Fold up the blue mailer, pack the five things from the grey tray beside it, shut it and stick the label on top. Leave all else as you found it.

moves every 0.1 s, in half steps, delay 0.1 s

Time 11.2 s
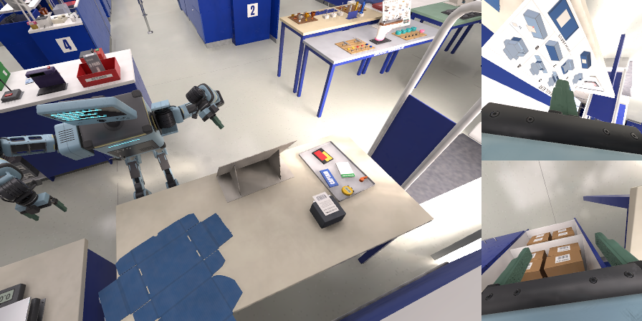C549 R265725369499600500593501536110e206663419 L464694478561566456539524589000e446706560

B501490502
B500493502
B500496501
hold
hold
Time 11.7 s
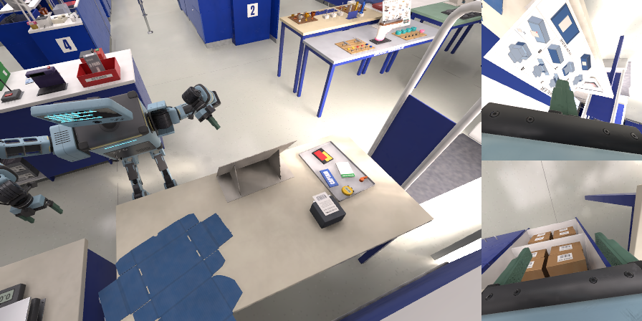C549 R262725367499600500593501537110e203663416 L460694477561566456538524589000e441706559

hold
hold
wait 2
R500500498
R500498496496498498500
R502498492492494494500
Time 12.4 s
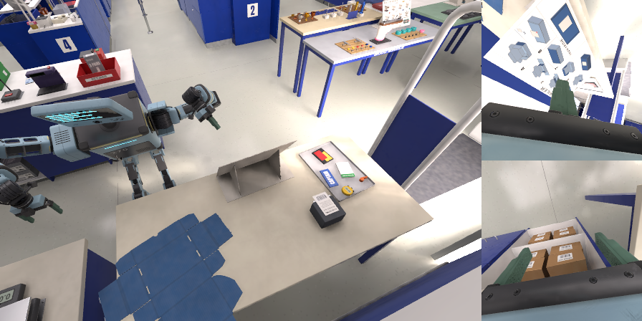C549 R262725367499600500593501536110e203663416 L460694477561566456538524589000e441706559

R501496488490492493500e492500508
R501496484488490493500e491496513
R503494482486488491500e489500513
R505492478481486489500e483506515
R505488474477482489500e481506517
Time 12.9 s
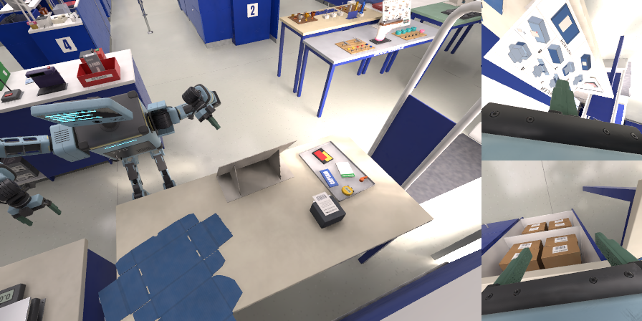C549 R262724363506599490590499544110e200664418 L460694477561566456538524589000e441706559

R507484474475480487500e479508519
R509480472471478487500e477510521
R511478471467474488500e475512523
R514472469463472486500e473514525
R517466471461470486500e473516525
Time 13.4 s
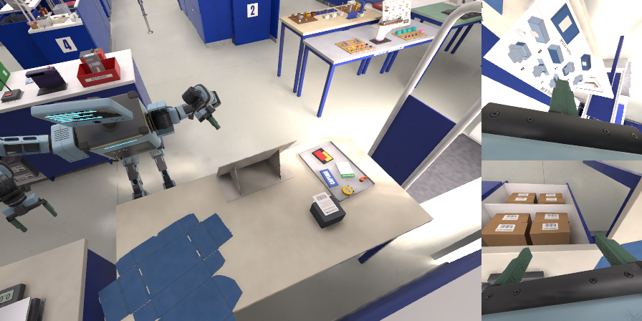C549 R264720356522593469579502561110e194666423 L460694477561566456538524589000e441706559

R519460473457468486500e471520526
R521452475451466489500e471524526
R525446481447466489500e471528524
R529440486443464489500e473532521
R530432490439464489500e471538522
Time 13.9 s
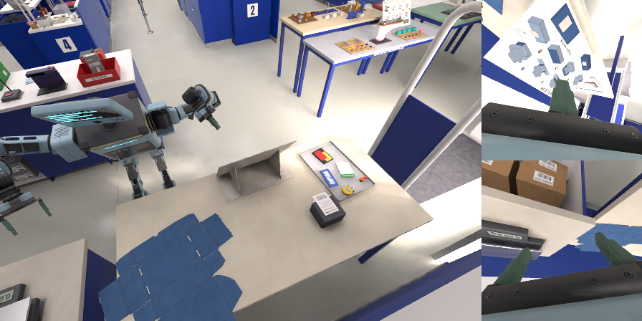C549 R270708349545570444558524578110e187672430 L460694477561566456538524589000e441706559

R530426496433466489500e473546517
R530420504429466490500e475552513
R529418515423468490500e478558509
R529418525421470490500e480566503
R530424533421472492500e488570493
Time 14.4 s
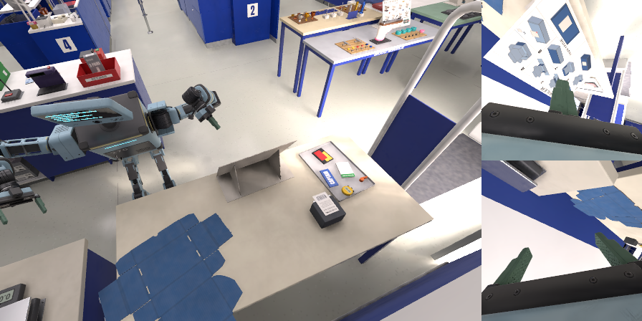C549 R278688349571523433538567564110e180684434 L460694477561566456538524589000e441706559

R528436539425476492500e493572486
R528448547429478492500
R533458552433478491500
R537470558436478493500
R539480566436478495500
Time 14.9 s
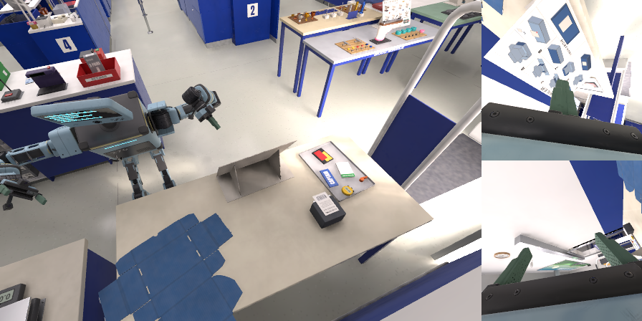C549 R286671360585476453534593515110e179702430 L460694477561566456538524589000e441706559

R544486574436476497500
R548496582438474497500
R551506589438474499500
R553516595438472499500
R551524601436470501500
